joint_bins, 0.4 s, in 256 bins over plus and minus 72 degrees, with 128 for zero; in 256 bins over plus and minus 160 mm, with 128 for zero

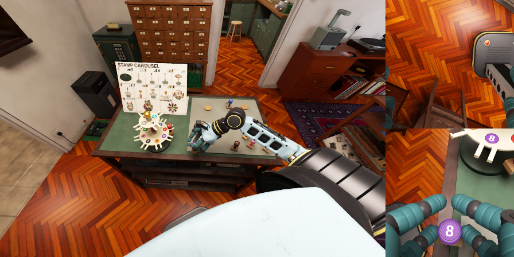R joints -12 49 -3 129 74 -67 51, 388 -161 122, 27 64 -72, 92 -38 0, 4, tips 19 -11 128, 19 9 128, -19 18 131, -19 -18 131. L joints 37 130 -21 113 -53 97 -85, 292 450 398, -1 0 -100, 0 -100 0, 112, tips 19 66 131, 19 -66 131, -19 -66 131, -19 66 131. Torso joints 749. Base. Head -26 52. Camera 119 -32 622, 55 -27 -79, -44 -90 0

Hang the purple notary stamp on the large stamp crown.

150 111 106 123 93 123 162 8 128 128 128 128 128 128 128 128 128 128 128 128 128 128 128 128 128 128 128 255 128 128 128 128 128 128 128 128 128 128 128 128 128 128 128 128 128 128
